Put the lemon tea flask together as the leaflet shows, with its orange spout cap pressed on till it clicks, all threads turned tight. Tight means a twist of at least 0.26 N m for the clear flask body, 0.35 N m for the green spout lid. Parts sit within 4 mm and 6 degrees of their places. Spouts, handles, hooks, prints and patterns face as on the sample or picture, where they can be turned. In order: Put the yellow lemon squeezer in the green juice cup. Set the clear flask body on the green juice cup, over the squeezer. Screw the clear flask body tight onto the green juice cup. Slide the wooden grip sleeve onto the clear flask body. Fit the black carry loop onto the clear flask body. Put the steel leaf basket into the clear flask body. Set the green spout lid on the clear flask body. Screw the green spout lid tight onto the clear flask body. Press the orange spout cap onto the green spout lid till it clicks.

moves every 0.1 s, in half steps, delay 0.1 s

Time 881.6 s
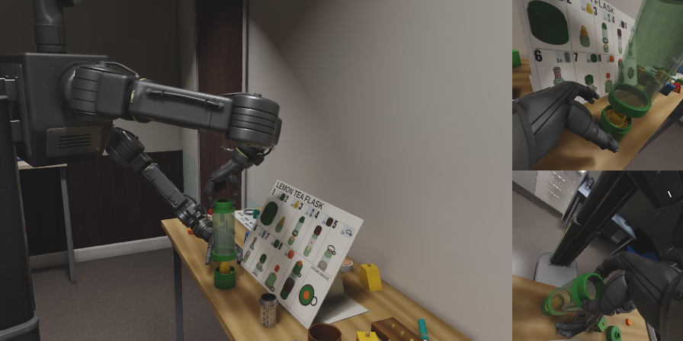C514 R478586514500600500400500492041t513509604i519563605m505563605r491536547l482535543e497524448 L478634520512558419401500485077t513506605i520416605m505416605r491467555l482467550e395565572

Rt499521497 L504528458
L502522467
L499514478
hold
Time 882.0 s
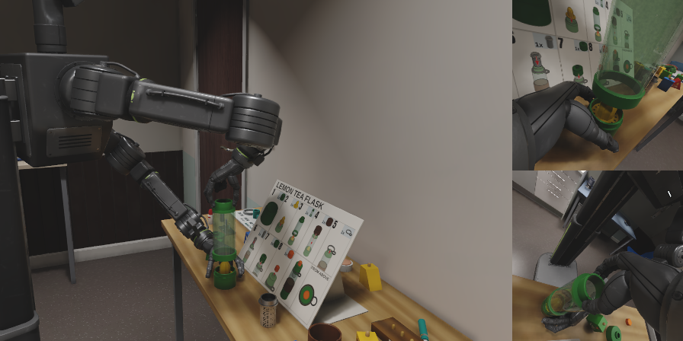C514 R478586514500600500400500492041t512509604i519563605m505563605r491536547l482535543e497524448 L479640513511558419401499485077t513506605i520416605m505416605r491467555l482467550e397567564

Rt502522497i499490498
hold
hold
hold
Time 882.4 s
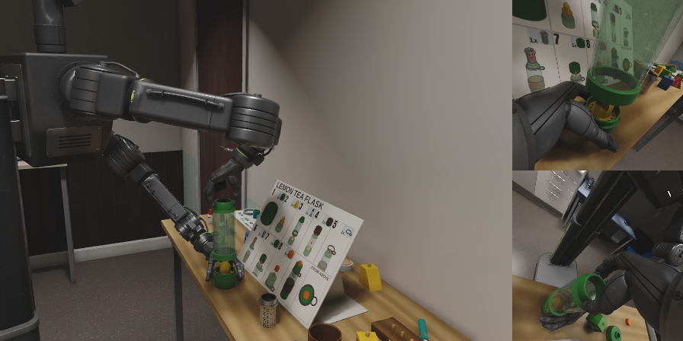C514 R478586514500600500400500492041t512509604i519563605m505563605r491536547l482535543e497524448 L479640513512558420401499485077t513506605i520416605m505416605r491467555l482467550e397568563

hold
L498496500
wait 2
L496498501
hold
Rt503522496
